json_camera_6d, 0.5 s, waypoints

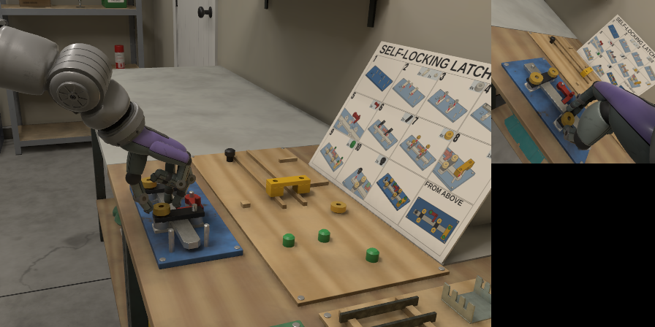R -130 56 757, -3 94 35, 80 -19 57, 27, tips 12 26 121, 24 66 123, 7 71 123, -8 29 66, -17 31 57. Base. Camera 376, 3 -94 -35
{"arm": {"position": [-0.130, 0.056, 0.757], "rotation": [-0.604, -0.295, 0.741, 0.797, -0.190, 0.574], "gripper": 0.027, "thumb": [0.012, 0.026, 0.121], "index": [0.024, 0.066, 0.123], "middle": [0.007, 0.071, 0.123], "ring": [-0.008, 0.029, 0.066], "little": [-0.017, 0.031, 0.057]}, "base": [0.000, 0.000, 0.000]}

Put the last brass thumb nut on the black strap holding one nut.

{"arm": {"position": [-0.058, 0.031, 0.768], "rotation": [-0.603, -0.295, 0.741, 0.797, -0.190, 0.573], "gripper": 0.035, "thumb": [0.015, 0.022, 0.122], "index": [0.024, 0.073, 0.122], "middle": [0.007, 0.073, 0.123], "ring": [-0.009, 0.030, 0.072], "little": [-0.018, 0.032, 0.066]}, "base": [0.000, 0.000, 0.001]}
